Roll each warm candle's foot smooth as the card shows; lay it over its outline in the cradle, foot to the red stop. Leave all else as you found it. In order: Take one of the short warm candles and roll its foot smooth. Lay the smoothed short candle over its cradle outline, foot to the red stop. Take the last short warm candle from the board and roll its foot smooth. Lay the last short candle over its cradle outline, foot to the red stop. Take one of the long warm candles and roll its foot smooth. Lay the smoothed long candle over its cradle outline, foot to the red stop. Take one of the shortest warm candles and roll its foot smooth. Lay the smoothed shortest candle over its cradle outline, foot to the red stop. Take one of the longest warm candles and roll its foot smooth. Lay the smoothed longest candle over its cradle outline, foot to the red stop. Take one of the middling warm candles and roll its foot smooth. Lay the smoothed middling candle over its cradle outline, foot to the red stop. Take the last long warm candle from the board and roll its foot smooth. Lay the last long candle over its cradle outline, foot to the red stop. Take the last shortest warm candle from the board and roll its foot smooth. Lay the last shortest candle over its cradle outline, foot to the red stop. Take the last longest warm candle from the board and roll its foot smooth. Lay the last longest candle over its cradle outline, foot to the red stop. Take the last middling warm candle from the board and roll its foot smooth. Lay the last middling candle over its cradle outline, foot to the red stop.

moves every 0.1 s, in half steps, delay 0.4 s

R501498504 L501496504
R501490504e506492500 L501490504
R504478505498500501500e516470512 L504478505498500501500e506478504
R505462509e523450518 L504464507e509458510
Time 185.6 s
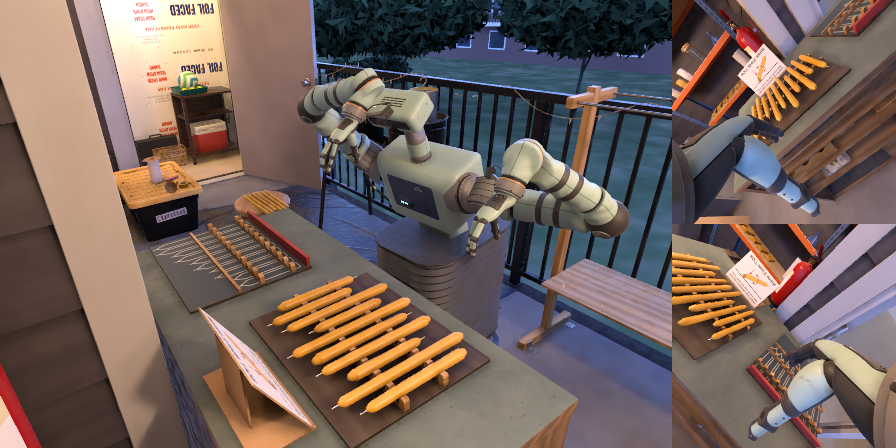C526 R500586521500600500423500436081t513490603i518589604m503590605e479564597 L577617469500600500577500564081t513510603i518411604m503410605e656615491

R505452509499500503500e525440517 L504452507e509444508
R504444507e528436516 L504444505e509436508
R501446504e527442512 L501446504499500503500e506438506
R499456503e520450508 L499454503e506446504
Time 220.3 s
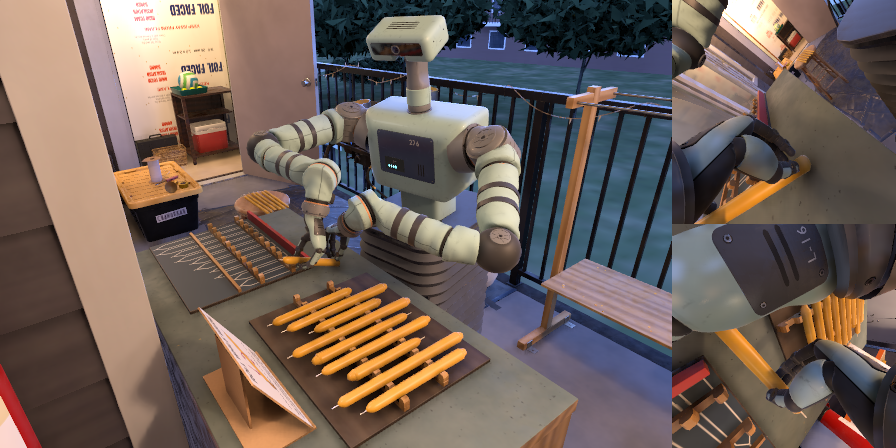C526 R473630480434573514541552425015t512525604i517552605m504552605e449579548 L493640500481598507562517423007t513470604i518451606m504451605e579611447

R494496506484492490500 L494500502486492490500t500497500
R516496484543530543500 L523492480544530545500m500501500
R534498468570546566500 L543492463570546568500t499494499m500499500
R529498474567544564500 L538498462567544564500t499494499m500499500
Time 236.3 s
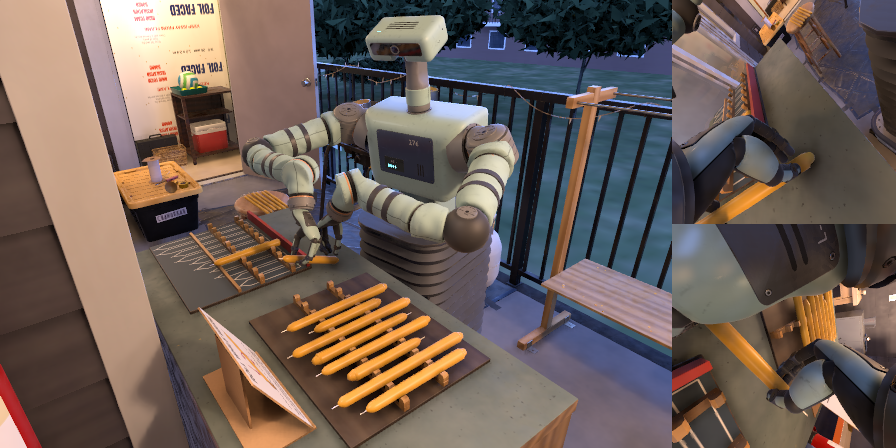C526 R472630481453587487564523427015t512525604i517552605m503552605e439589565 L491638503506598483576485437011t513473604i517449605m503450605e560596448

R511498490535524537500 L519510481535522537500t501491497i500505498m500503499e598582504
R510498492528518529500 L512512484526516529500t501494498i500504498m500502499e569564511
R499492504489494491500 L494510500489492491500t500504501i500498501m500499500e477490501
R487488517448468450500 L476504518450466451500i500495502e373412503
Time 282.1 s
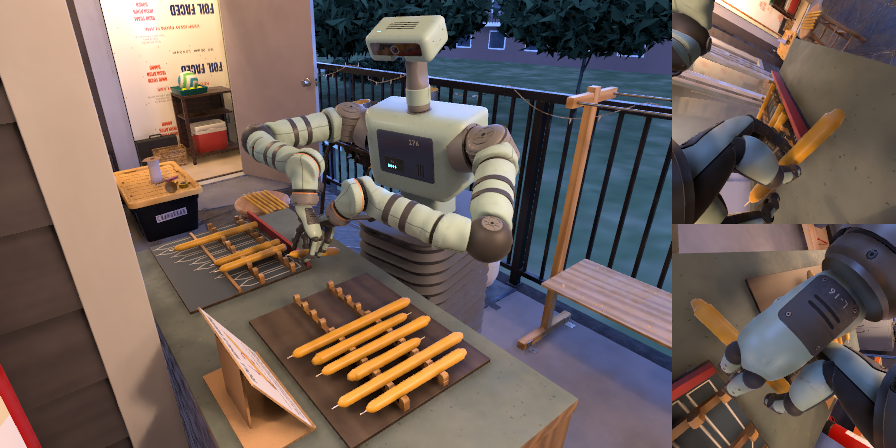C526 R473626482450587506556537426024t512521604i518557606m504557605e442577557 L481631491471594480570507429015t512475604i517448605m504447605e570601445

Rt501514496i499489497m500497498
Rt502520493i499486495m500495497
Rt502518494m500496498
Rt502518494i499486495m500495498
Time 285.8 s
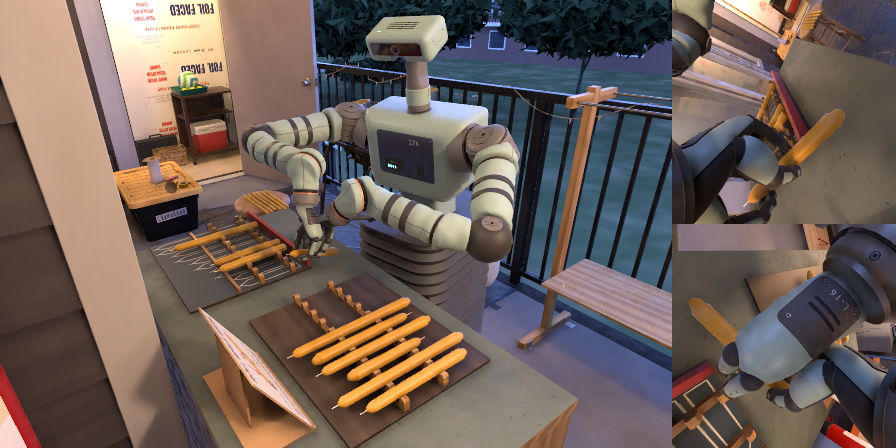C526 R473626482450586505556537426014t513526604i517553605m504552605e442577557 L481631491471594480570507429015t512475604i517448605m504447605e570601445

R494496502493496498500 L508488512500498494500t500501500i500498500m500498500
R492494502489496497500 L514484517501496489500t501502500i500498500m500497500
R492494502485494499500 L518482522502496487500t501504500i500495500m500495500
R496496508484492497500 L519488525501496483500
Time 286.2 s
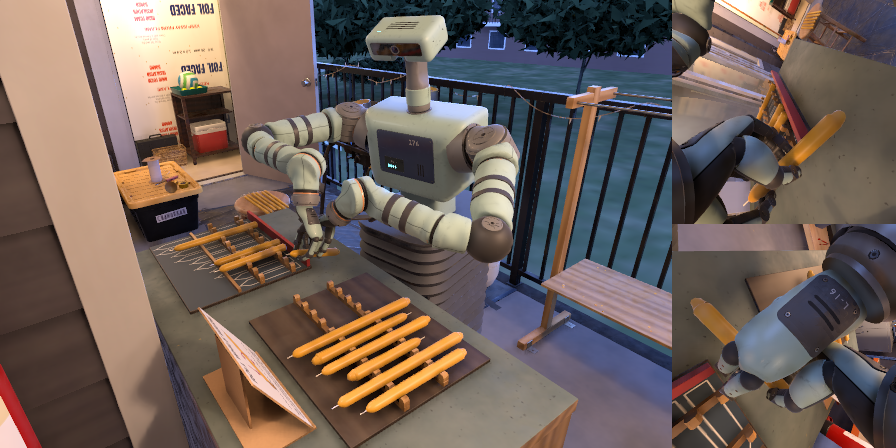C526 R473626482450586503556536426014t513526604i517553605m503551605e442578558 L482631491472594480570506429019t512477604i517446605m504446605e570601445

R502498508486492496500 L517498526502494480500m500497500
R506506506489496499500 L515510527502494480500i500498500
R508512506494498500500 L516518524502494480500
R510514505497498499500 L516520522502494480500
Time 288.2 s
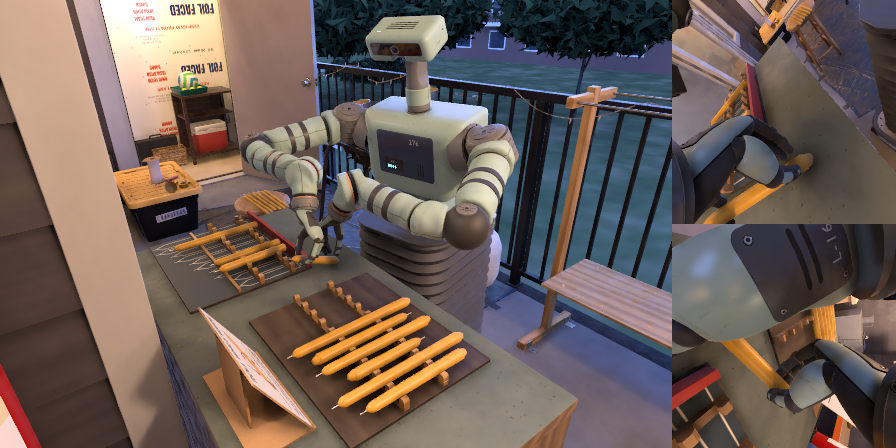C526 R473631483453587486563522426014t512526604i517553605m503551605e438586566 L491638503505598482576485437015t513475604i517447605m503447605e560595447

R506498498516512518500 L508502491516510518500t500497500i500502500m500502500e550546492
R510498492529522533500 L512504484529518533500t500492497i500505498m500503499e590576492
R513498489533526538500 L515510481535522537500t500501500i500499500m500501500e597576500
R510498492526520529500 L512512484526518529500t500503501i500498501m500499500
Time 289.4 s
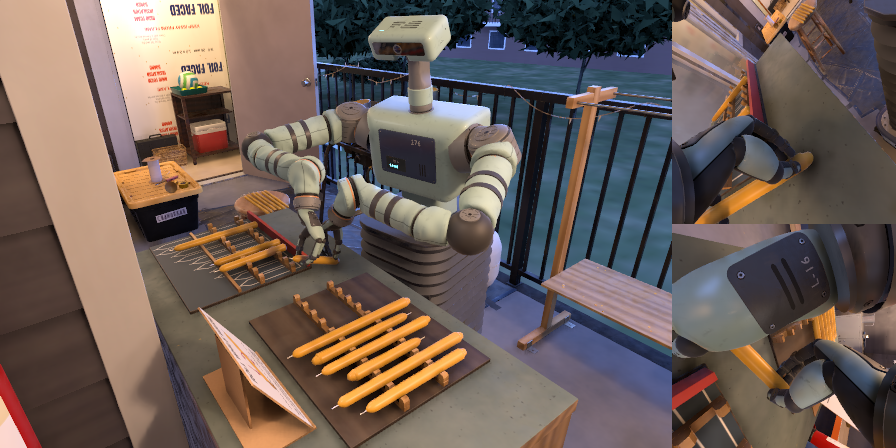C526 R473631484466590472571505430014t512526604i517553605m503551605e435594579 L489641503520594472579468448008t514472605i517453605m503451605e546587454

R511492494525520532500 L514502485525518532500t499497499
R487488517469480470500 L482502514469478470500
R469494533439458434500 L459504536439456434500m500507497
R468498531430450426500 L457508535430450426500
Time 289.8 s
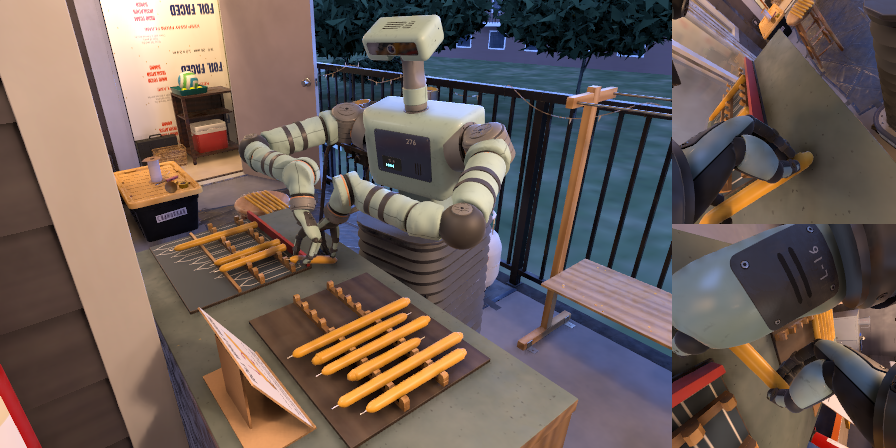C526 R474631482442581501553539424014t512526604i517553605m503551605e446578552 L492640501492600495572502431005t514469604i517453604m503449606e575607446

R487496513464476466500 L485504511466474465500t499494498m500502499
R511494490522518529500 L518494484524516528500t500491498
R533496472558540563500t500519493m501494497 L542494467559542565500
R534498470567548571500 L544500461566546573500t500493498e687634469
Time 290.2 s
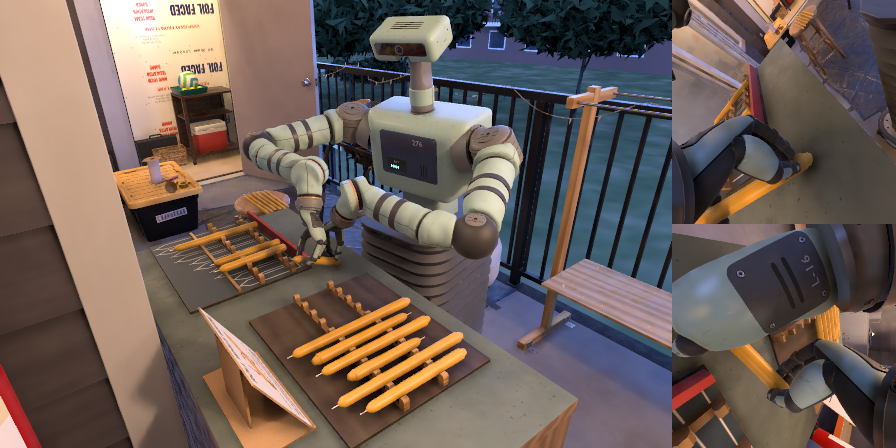C526 R473631484464590475569508428014t512526604i517553605m503551605e435593578 L489641503517595473579470446008t514473605i517453604m503452604e546587454

R514496491540530546500 L520502479538528545500
R490490514486492490500 L488502508486490488500
R476492529448462443500 L466504532450464445500
R471496533432452427500 L459508536435452429500m501504499
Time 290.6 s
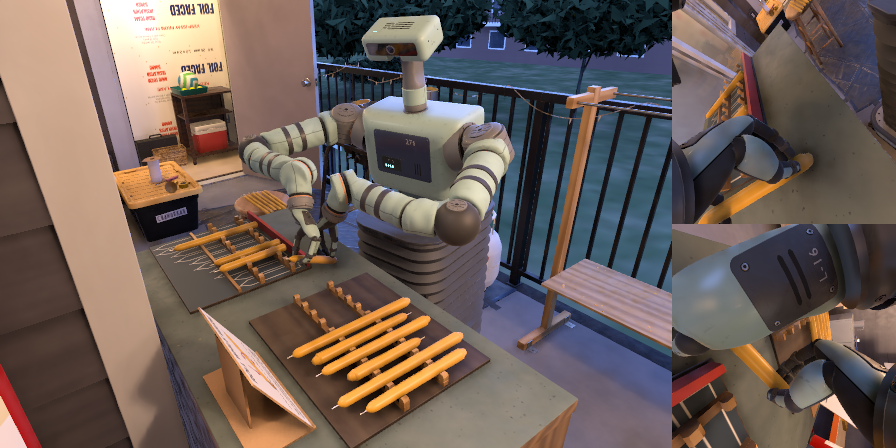C526 R474631482444583497555534424014t512526604i517553605m503551605e444579554 L491640501495599491574498433005t514469604i517453604m503449605e573605446

R479498519445464446500 L473506521446460444500t500493498m500502500
R503496497499500503500 L504498494499500503500t500492498m500502500
R525498479548534552500 L532494475549536554500
R534498470567546571500 L544496461565546571500
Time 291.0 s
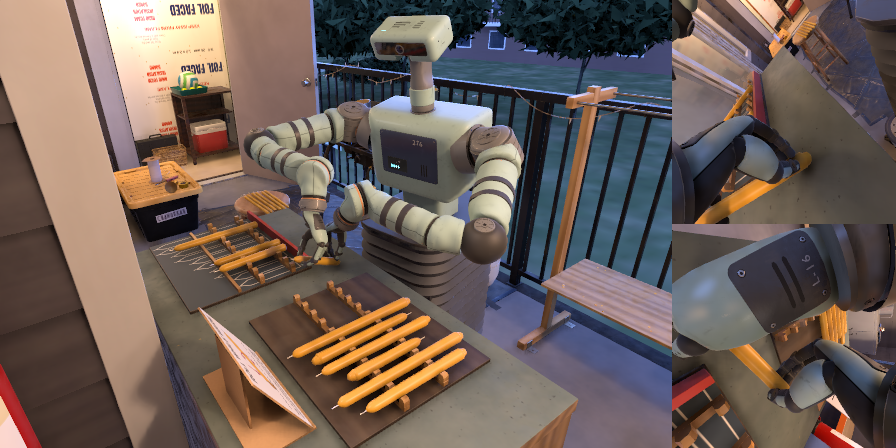C526 R473631483458589480566515427014t512526604i517553605m503552605e436591575 L490641503511597478578478442007t514471604i517453604m503450605e551590451

R523496480558540561500 L531502467556538562500t499496499
R499492504508508512500 L501502497508506512500e526526502
R483490525460472460500 L474502525459472459500t499497499
R469494533436456432500 L459506536436456432500
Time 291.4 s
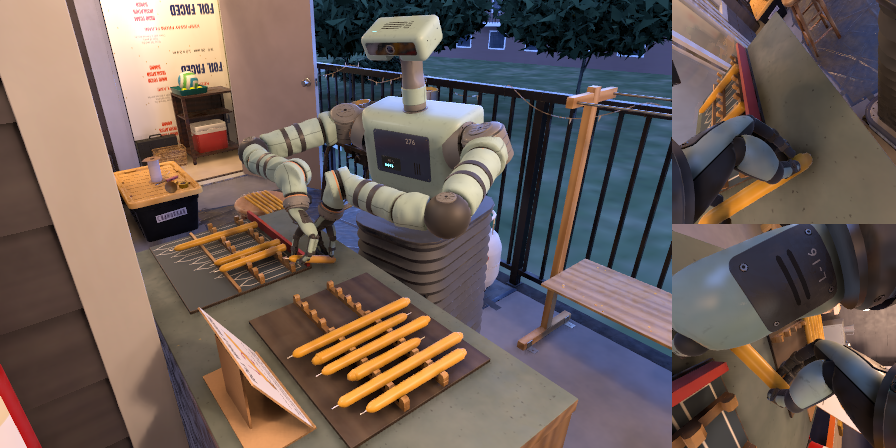C526 R473631483449585490560527424014t512526604i517553605m503552605e442581557 L490640502501599486576490436005t514469604i517453604m503449606e569602446

R473498526433454429500 L463508529433452429500m500503499
R494498506476484478500 L491502505476482478500m500501500
R515496487531524538500 L522494482534524539500m500501500
R533498472561542566500 L543494465564544568500t500492498i500501499m500502499
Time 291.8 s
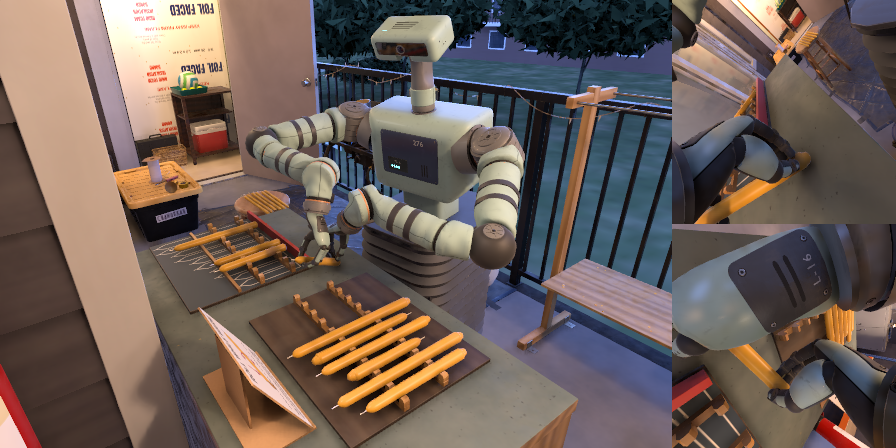C526 R474630483452587486562523425014t512526604i517553605m503552605e437588571 L491640502504598483577486438007t514471604i517453604m503450605e555593450

R529500474567546571500 L540500462565546571500t499494498e683630474
R509494495530524534500 L514502485528522535500e583564496
R488488516476486478500 L483502514476482476500e439464505
R473492532443460441500 L463504535444460438500i500501500
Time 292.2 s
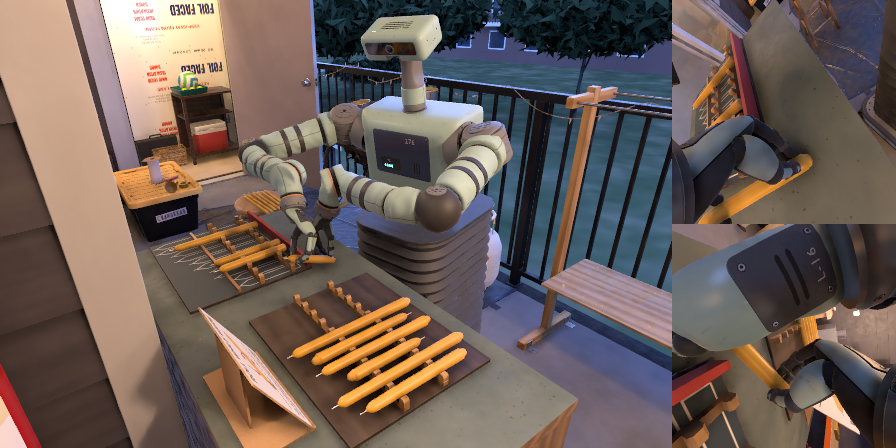C526 R472631483454587484564519426014t512526604i517553605m503552605e440583561 L489640503507598481578483439005t514469604i517453604m503450606e565599446

R471498533432450427500 L459508534432452427500t500495499
R483498514456468455500 L480506515455468453500
R506496494509510516500 L511496488511508515500
R529498478553538559500 L535494472555538560500
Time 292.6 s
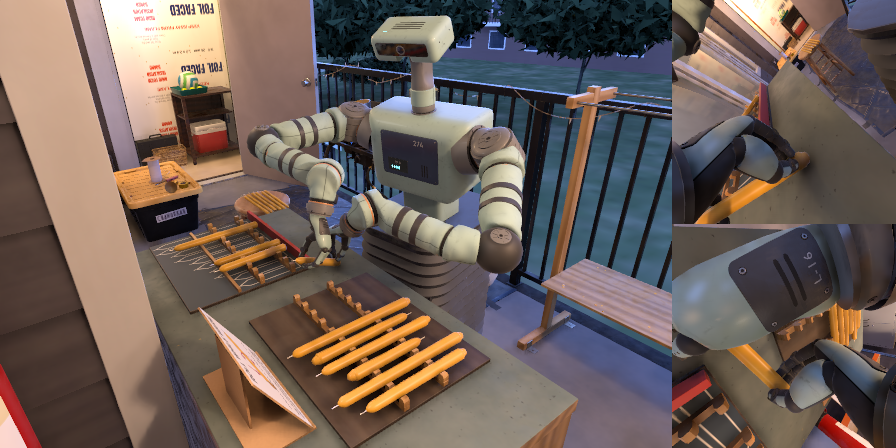C526 R475630482447584493558530424014t511526604i517553605m503552605e438586567 L491640501498599488576493435006t513470604i517454604m503449605e559596448

R534498470567546571500 L544498461566546573500
R518496486549536554500 L527502472547534554500
R495492510498502501500 L494502502498498501500
R479492526455468452500 L471504528455468452500
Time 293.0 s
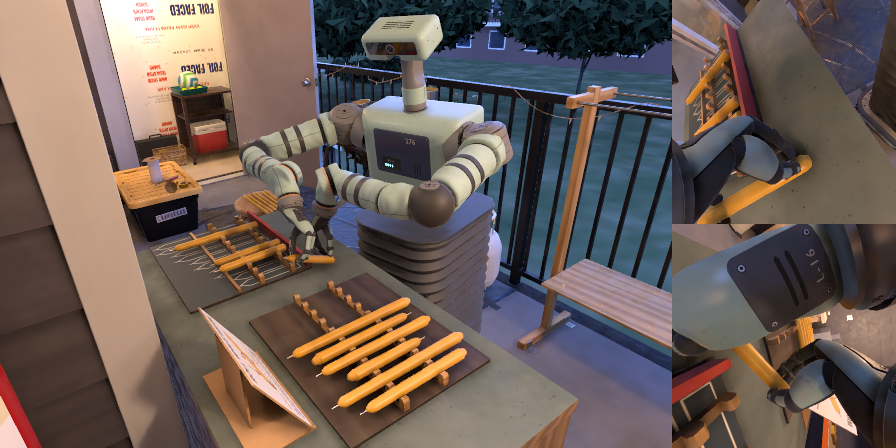C526 R472631484459589478567512427014t512526604i517553605m503552605e439585565 L488641504513596476579475443005t514470604i517454604m503450605e561597447

R469496533435452431500 L459506536435454429500
R474498523437456436500 L468508525439456434500m501503499
R497496503486492488500t502519494 L498502501486490488500m500501500e470486516
R518496486539530544500 L525494479540528546500
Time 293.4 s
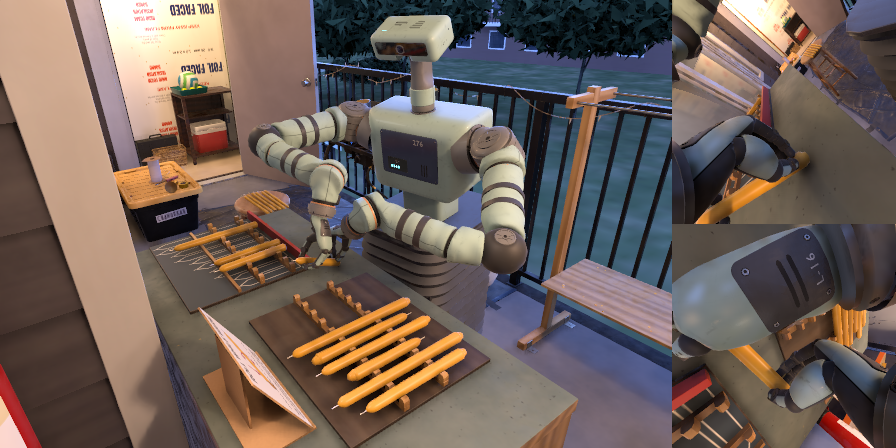C526 R474631482448585491559528424014t511526604i517553605m503552605e439583563 L491641501499599486576492436005t514470604i517454604m503450605e563598447

R535498472561544566500 L541496464564544568500m500502500
R528500476564546568500 L537502465563546570500t499495498
R506496498526520529500 L511502488524518530500
R487490519472480473500 L483502514472480471500
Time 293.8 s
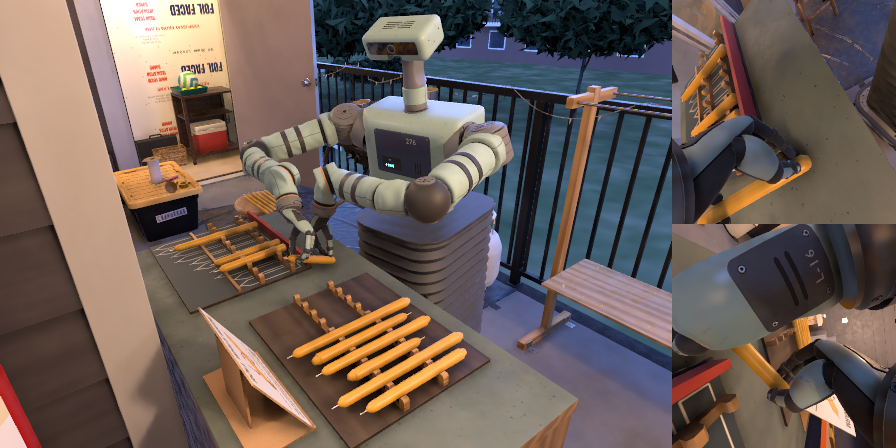C526 R471631485466590472570504429014t512526604i517553605m503551605e437588570 L487641505520594471579467449006t514471605i517454604m503451605e556593449

R473494532440458438500 L463504535442458437500m500506498
R470498531430450426500 L459508534430450428500t500495499
R485496513460472460500 L483504514460472460500m500503499
R510498492519514521500 L516494491519514519500
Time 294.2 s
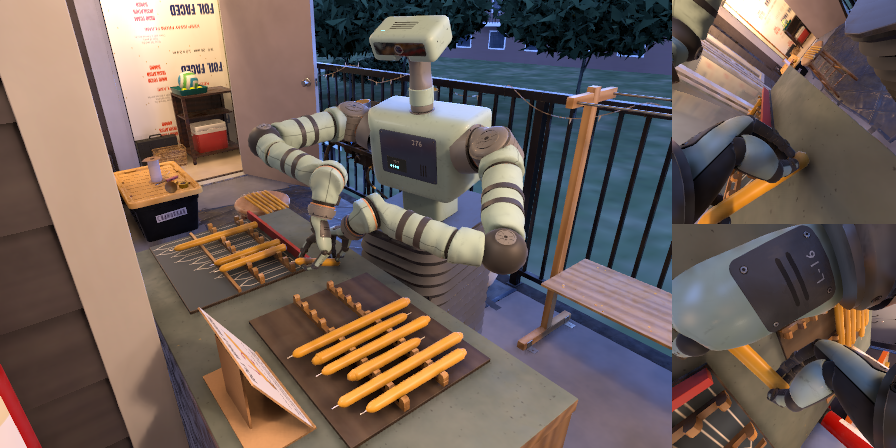C526 R476631481438578505548544424014t512526604i517553605m503552605e442580559 L493640500487599498571508430004t514468603i518453604m503448606e568601446

R527500479544530545500 L534486481544530545500
R524496482526518527500 L529486484526518527500
L508488506508506506500
Lt499505501i500497501m500499500
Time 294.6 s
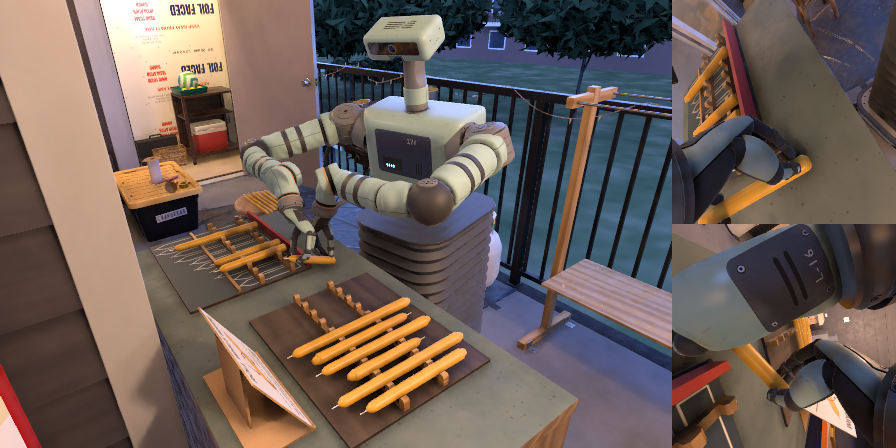C526 R471631485471590466573498431014t512525604i517553605m503551605e436590573 L487641505525591467579461452005t514471605i517454604m503452605e551589451

hold
hold
L505498496i500499501
Le501512502
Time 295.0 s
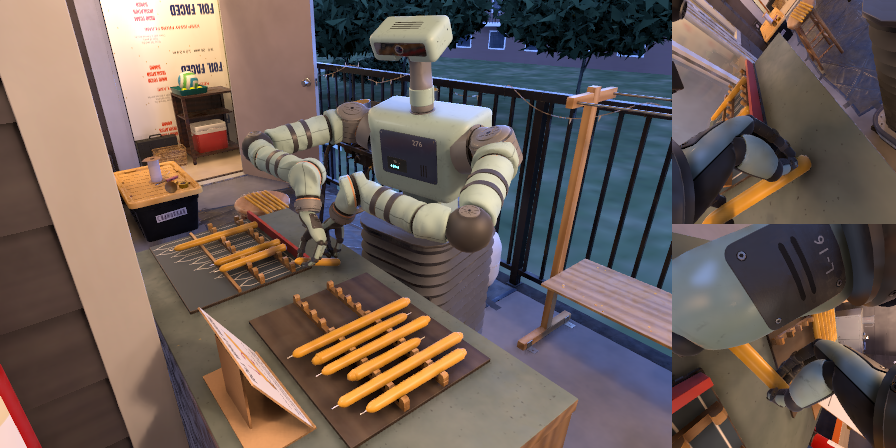C526 R474631482453587486563522425014t512526604i517553605m503551605e438585566 L492639503506598482577484438000t514465603i517454604m503453605e559594447

hold
hold
R504498499516512518500 L506498494516510518500
R506500494533524536500 L514502485533520536500
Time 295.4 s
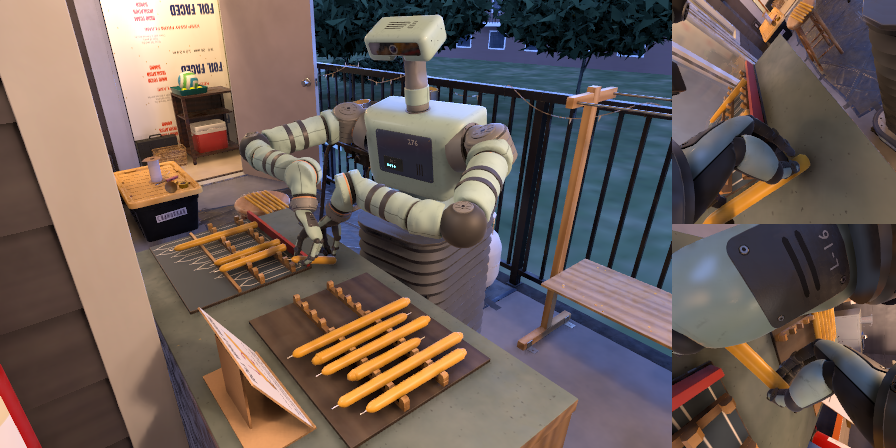C526 R474631483453587486563522425014t512526604i517552605m503551605e438585566 L491639503506598482577484438007t513470604i518451605m503451605e559595448

R515498489536524541500t503520492i500487496m500495498 L518508477536522539500
R514498491527518531500 L511510482527518531500
R499494504489494493500 L496506499491494492500
R485488518451468453500 L478502518453466452500
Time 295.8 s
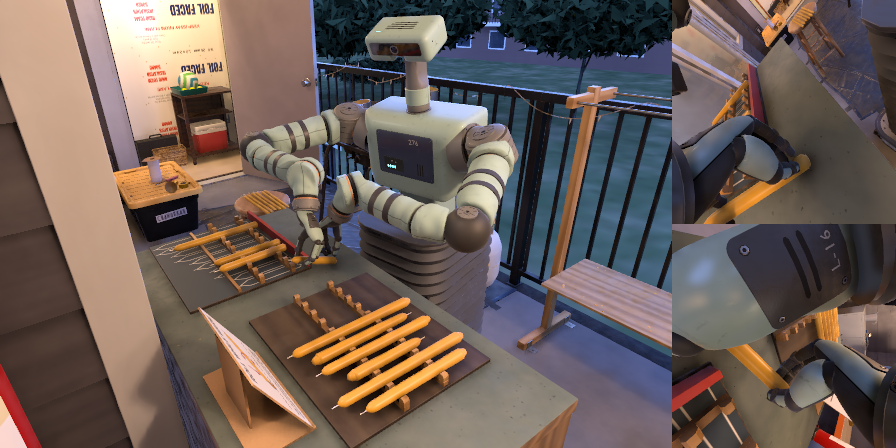C526 R473632483445583496556533424014t512525604i517552605m503551605e442580557 L491639503497600491575496433007t513470604i517451606m503451605e570603446

R473492528435456431500t502517493m501493497 L464502531435454431500
R474498525435454429500 L465506528435454429500m500503499
R490496508473484475500 L490500508476482476500t499496500
R511496490528522535500 L520492485531522536500m500501500
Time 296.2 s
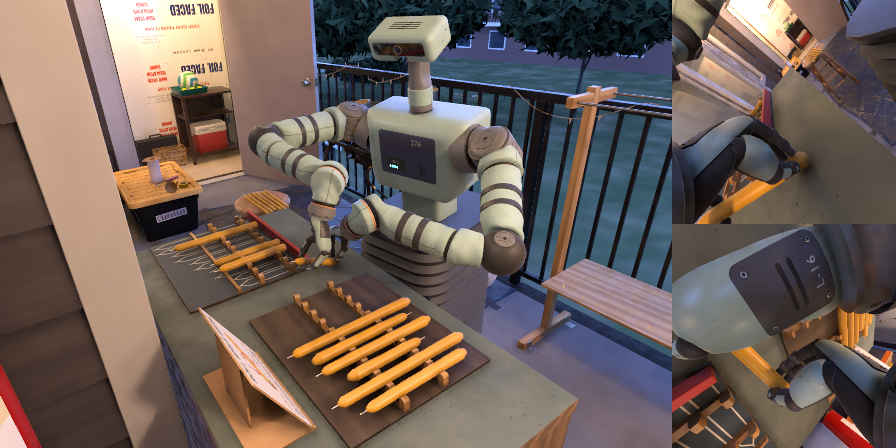C526 R475631481440580501551540424014t512527604i518554606m503553605e440582561 L492641501491600496573503432008t513471604i517451606m503449606e565600447

R534498474561540566500 L542492467562544568500t499495499e675630437
R533500472568546575500 L543498463568548575500t499495499e688638471
R510494492531522536500 L517502482531522536500
R488488516474484477500 L485500511476482476500
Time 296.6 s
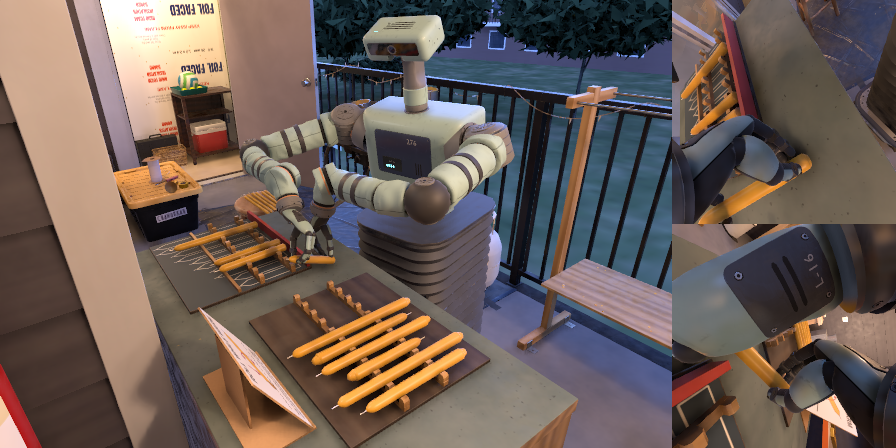C526 R471632485462589476568509427014t513526604i518553606m503552605e436588572 L488641504517595475580472446009t513472605i517451606m503450605e553591450

R473494532442460437500 L462502538442458437500m501504498
R468498531431450424500 L457508537431450424500m501505498
R483496514457472459500 L481504512459472459500
R510496491513512521500 L515494487515512520500t499493498m500501500
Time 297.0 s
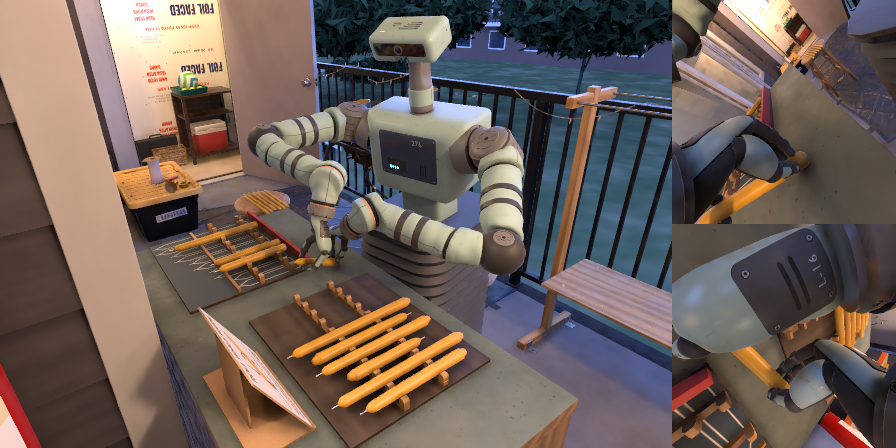C526 R476631480437578505548544424014t512526603i518553606m503552605e442580558 L493641500487599499571509430008t513470605i518451606m503448606e568602446

R532498475555538558500 L539492471555538560500
R535498472565546571500 L545498462568546573500t499494498
R517496488549534554500 L526502475550534555500m499502500
R495492510498500501500 L495500504498498501500m499503499
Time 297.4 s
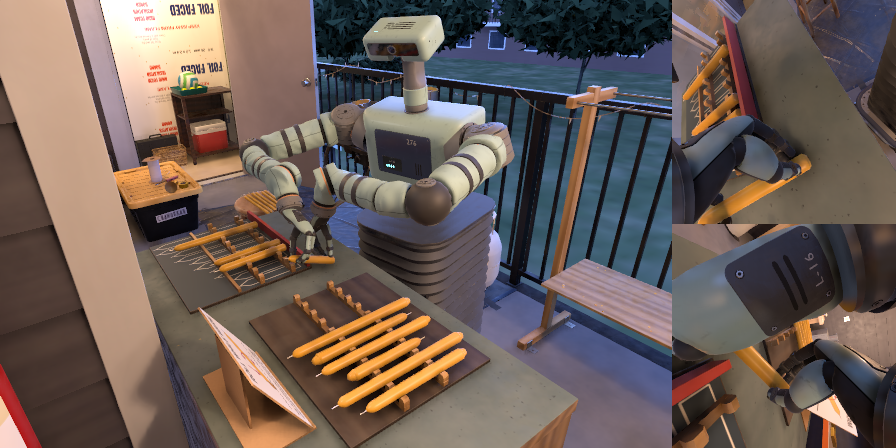C526 R470632485471590466573497431014t513526604i518553606m503552605e436590574 L486641505527591467579460454009t513473605i517451606m504452605e550589451

R479492526455468452500 L471502528454468450500m499505499e377424517
R468496531435454429500 L459506536435454429500t500498499m500505498
R476498523439458434500 L468506525441456435500m500504499
R499498503486492488500 L500500500488490489500
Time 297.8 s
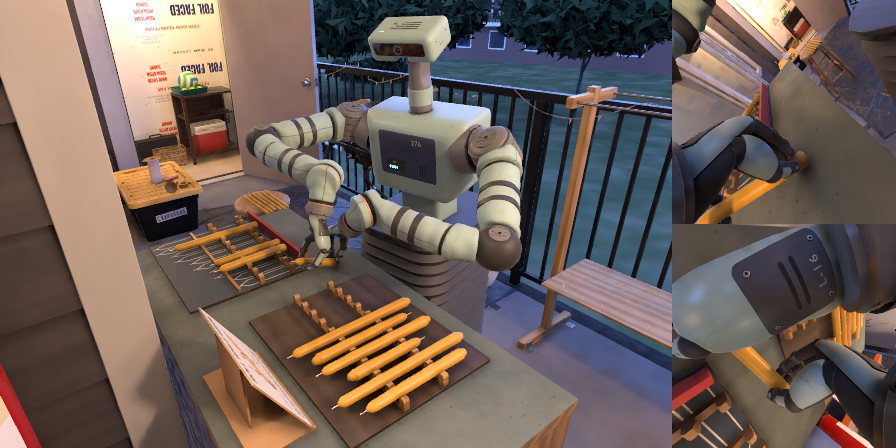C526 R476631481437578504549543424014t512526603i518553606m503552605e444578555 L493641500488599498572508431007t512469604i518451606m503448606e572604445

R520498483538528545500 L527492481540528546500
R535498472562542568500 L543494465565544569500t500494499
R528498476565544569500 L539500464565546569500t500494499m501502499
R506494498524518530500 L511502488524518530500
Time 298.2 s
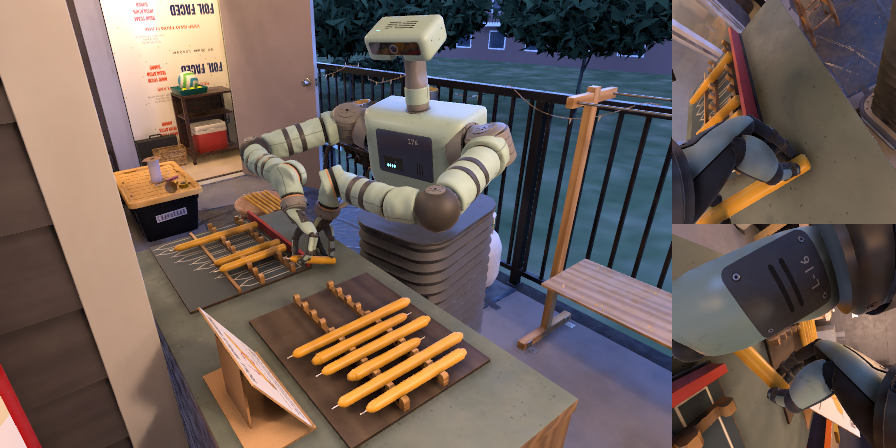C526 R471632485475590463574493433014t513526604i518553606m503552605e435592578 L486641505530589466579457457008t512472604i518451606m503452605e547587454

R487490519472482471500 L482502516472478473500t500497499m501505498
R472494530442460437500 L463504535444458436500
R469498529432452425500 L461508534434452425500m500506498
R487496511460474460500t502518494i499485494 L483502514462472460500t499495499
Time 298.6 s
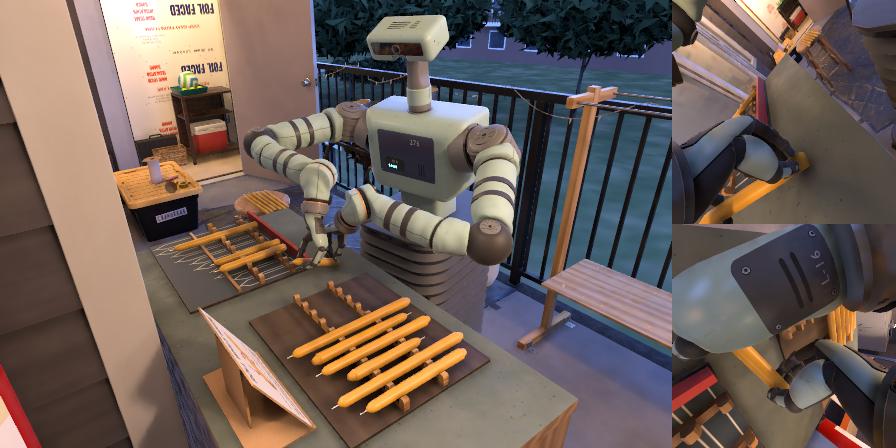C526 R476631481434574510544549425014t512526603i518553606m503552605e446576552 L493641499483598504569514429006t513468604i518451606m503448606e575606446

R512498492518514522500 L517492493519514521500e558546471
R529500480544528545500 L536484482544530545500t500494499
R524496482526516529500 L529484484526516529500m500501499
R504496501 L506488506509506508500
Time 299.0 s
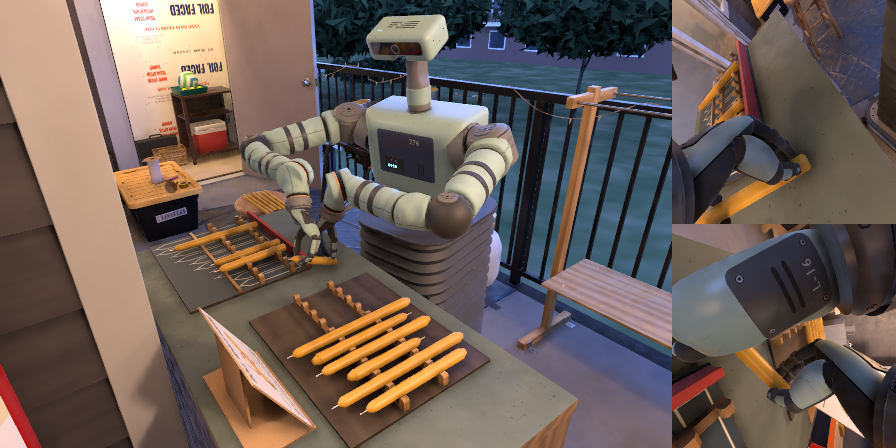C526 R471632485474590465573494432014t513526604i518553606m503552605e435593579 L487641505529590467579458456008t513472605i517451606m504453605e544584455

Lt500502500
R490498514499500498500 Lt500504501m500498501
R499498503 Lm500497502
Ri499487495m500495498
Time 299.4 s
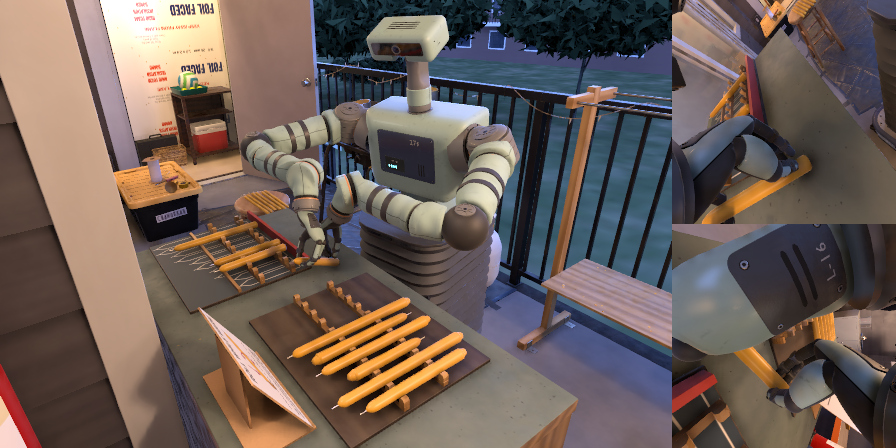C526 R475631481452587486563523425014t513525604i518552605m503551605e438584566 L492639502506598483578485440002t513467604i517451606m503454604e559595448

hold
Lm500499500
R504496501 L503498501
R504496499 L503498501
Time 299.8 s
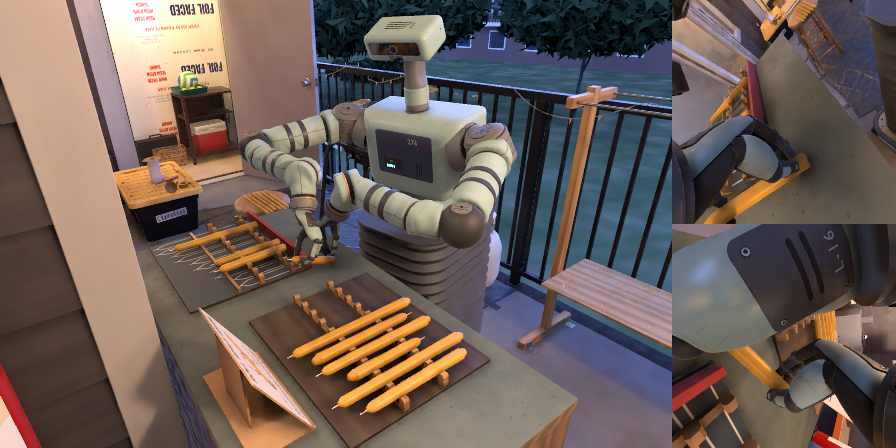C526 R473632483453587486563522425014t512525604i518552605m503551605e438584566 L490639504507598483578484439006t513470605i517451606m503452605e559595448

R504498499
hold
hold
hold
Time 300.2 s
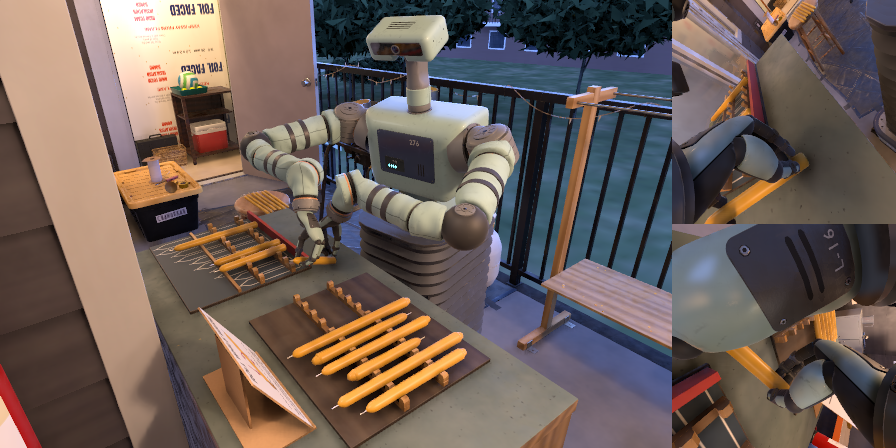C526 R474632483453587486563522425014t512525604i518552605m503551605e438584565 L491639504507598483578484439007t513470605i517451606m503451605e559595448

L509490495t500504500i500496500m500496500
R501496502 L516480484t500510500i500491500m500491500
R503494501 L526474469499502498500t500510500i500490500m500490500
R503494501 L529474453499504496500
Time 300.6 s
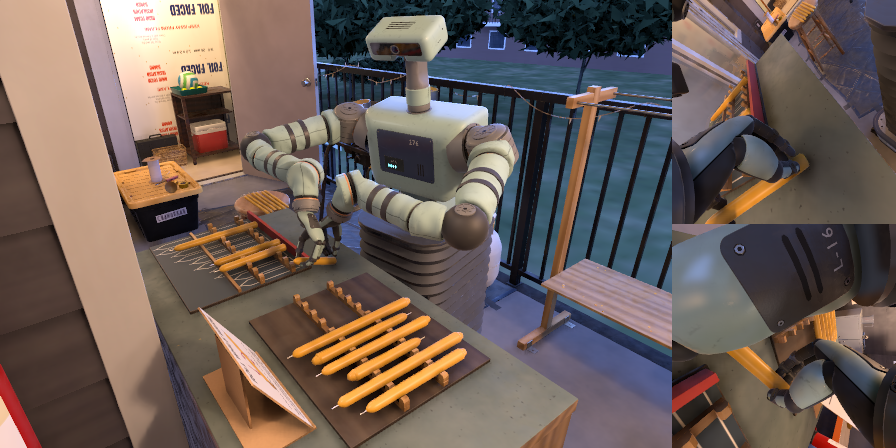C526 R474632482453587486563522425014t512525604i518552605m503551605e439584565 L491639504507598483578484439007t513470605i517451606m503451605e559595448

R498494501504502494500 L526480437498506494500m500497500
R492494502509506489500 L520488424495508491500
R486492502513512481500 L516494419494510489500
R480490502519514473500 L514496420494512489500
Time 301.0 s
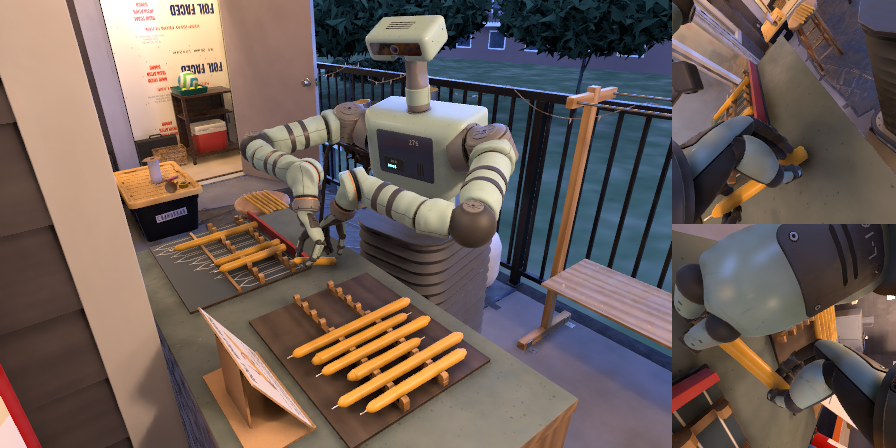C526 R474631482453587486563522425014t512525604i518552605m503551605e438584565 L495635498507598483577483438024t512479605i518442606m503442605e566591444

R475490502522516470500 L514496420495512491500
R472490503522516470500 L514496420493510492500
R459490505520516472500 L513494418492510490500
R444492508517514475500 L514494420492512490500
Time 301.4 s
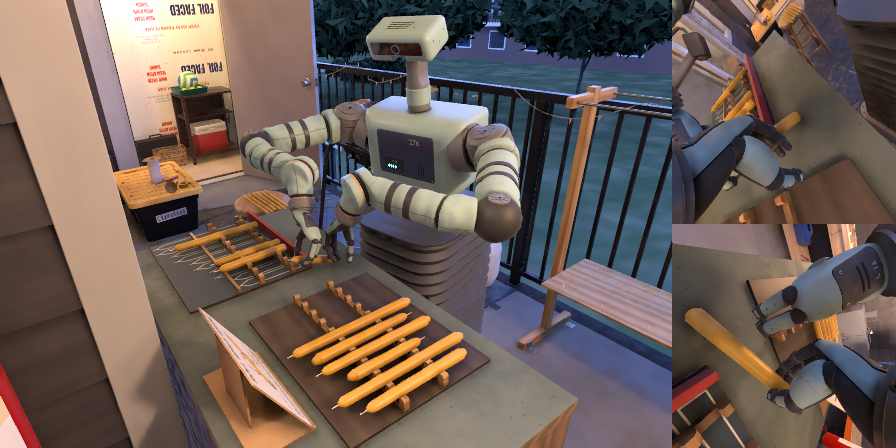C526 R471631483465594499560521423014t512525604i518552605m503551605e438582565 L499633479513597478570476433028t512481605i518440606m503440605e574587441

R421494515513512481500 L514496420494510489500
R401494519510508486500 L514496420495510491500
R401498519507506489500 L513494424493510492500
R413502518506504492500t504519493m501496499 L513494429493510492500
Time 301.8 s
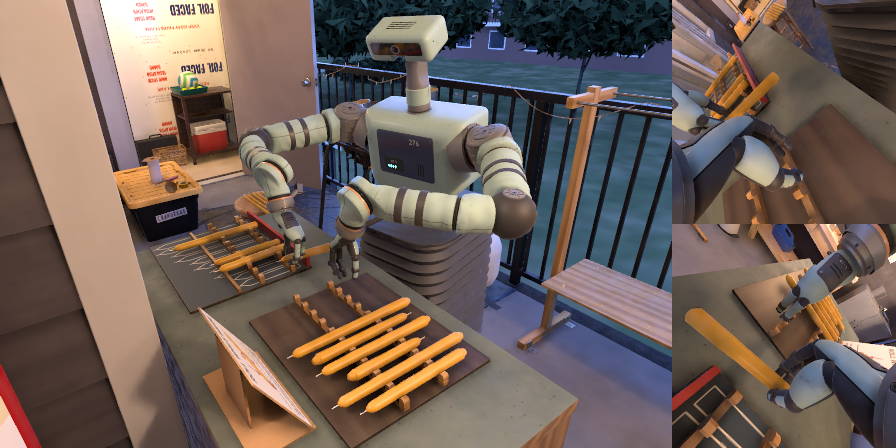C526 R464629484485598515556521420014t512525604i518552605m503551605e438581566 L502632462517595474563469429028t512481605i518440606m503440605e578584440

R439502513 L511496444494508494500
R467500509502502499500 L508496466496506495500
R487498504 L505496484
R499498503
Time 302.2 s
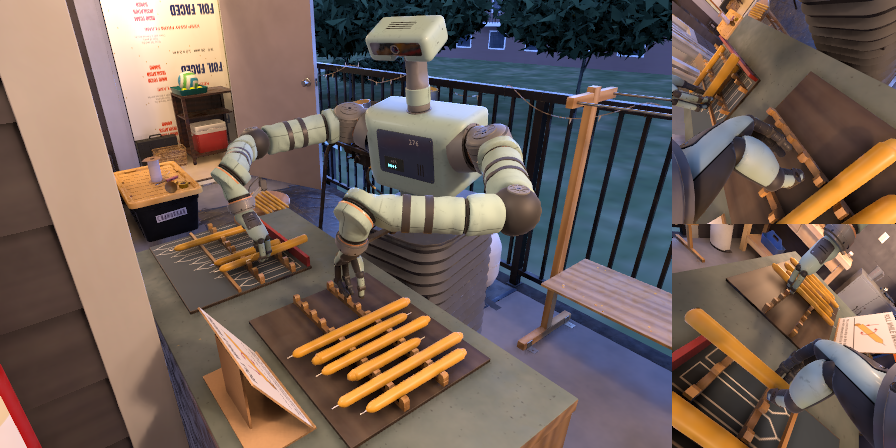C526 R444629487497597523553521418014t512525604i518552605m503551605e437583568 L505632444521593469555463425028t512481605i518440606m503440605e579583439

hold
hold
hold
hold
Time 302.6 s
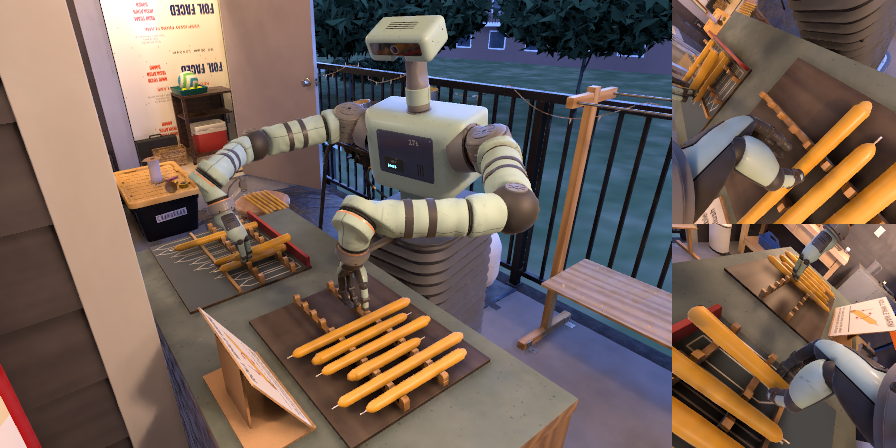C526 R437630489499597524553521418014t513526604i518553605m504552605e437583568 L506632436523592467551460424028t512481605i518440606m503440605e578582440

R501496504 L499496504
R497496505 L498496507
R497496505
L499498504
hold
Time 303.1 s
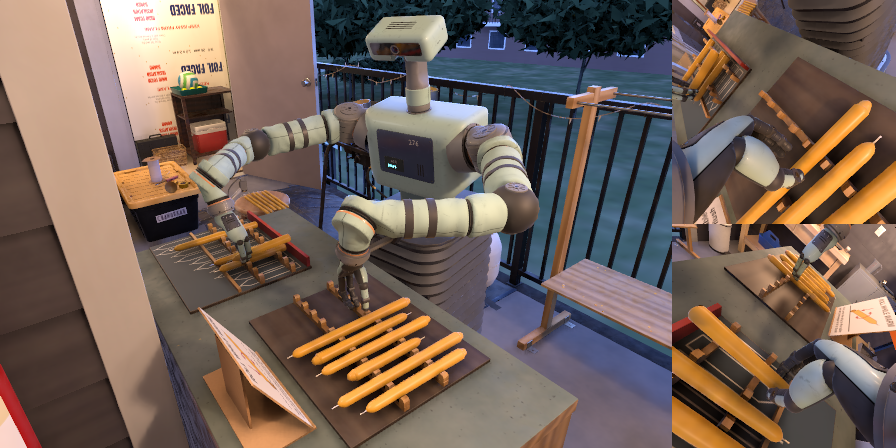C526 R437630489499597524553521418014t513526604i518553605m504552605e437583568 L506632437523591466551459424028t512481605i518440606m503440605e578582440

hold
R503506501499500503500 L505508496
R503518503497498505500 L508520493
R503528503496498506500 L508526491
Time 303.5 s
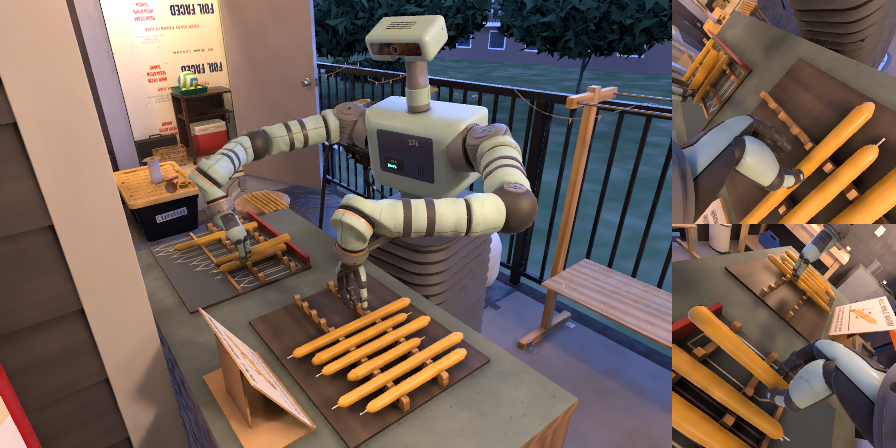C526 R436630489499597524553521418014t513526604i518553605m504552605e437583568 L505632437523591466551459424028t512481605i518440606m503440605e578582440

R503534503494498506500 L508526491
R503530503496498506500 L508520493
R501520504 L505512496
R501512504 L504504499
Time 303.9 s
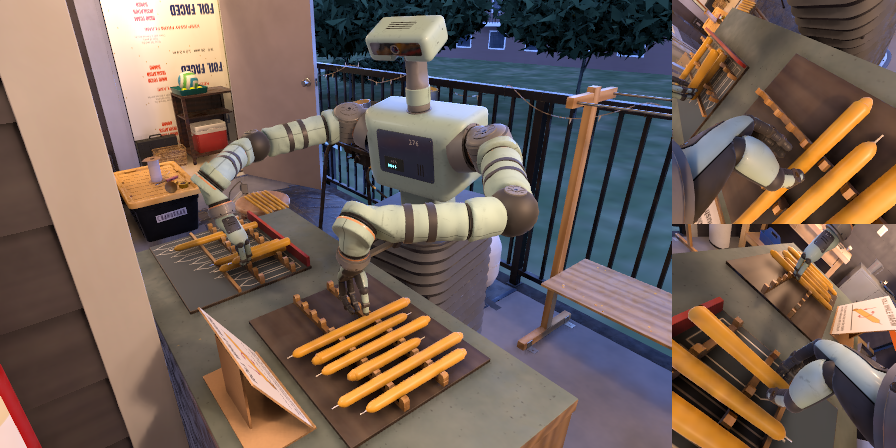C526 R437635489495598521553521418014t513526604i518553605m504552605e437585569 L507637435523591467551460424028t512481605i518440606m503440605e578585440

R503506501
hold
hold
Rt501514496i499489497 Lt500495500i500504500m500503500
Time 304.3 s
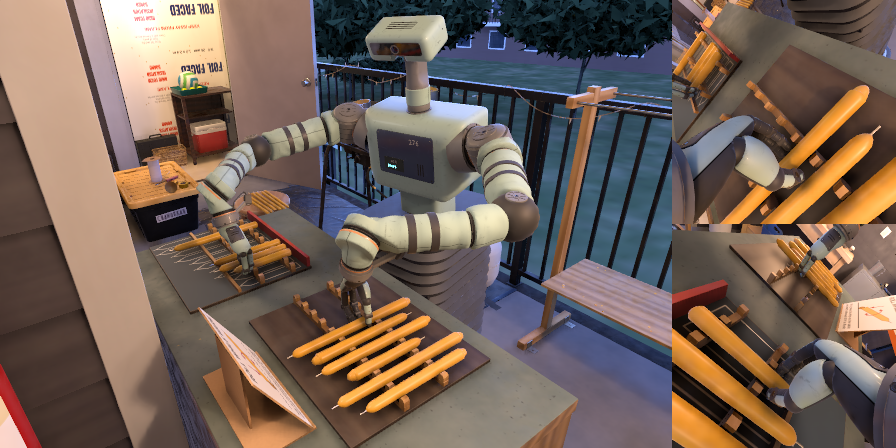C526 R436640489493598520553521418014t513526604i518553605m504552605e437588570 L507640434523591467551460424028t512481605i518440606m503440605e579587440

R501496502t500505499i500496499m500499500 Lt500493500i500506500m500505500
Rt500499500i500501500m500501500 L503498503i500506500m500505500
R501494502t500499500 Lt500494500i500506500m500505500
R503490501t500499500i500502500m500502500 Lt500499500i500501500m500505500
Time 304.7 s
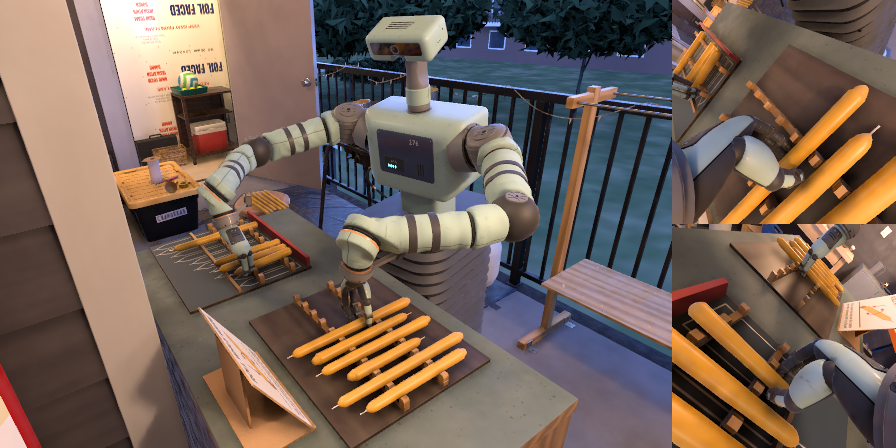C526 R437640489493598520553521418014t513525604i518553605m504552605e437589570 L508640434523591466551459424024t512479605i518442606m503442605e579587440

R503484501t500498500i500502500m500503500 L503496501t501492497i500505498m500502499
R504476499t500495500i500505500m500507500 L505496503t502483494i500510496m500503498
R505470496t500496500 Lt502477491i499513495m500505497
R507464496499500503500m500504500 L503490501t502479492m500506497
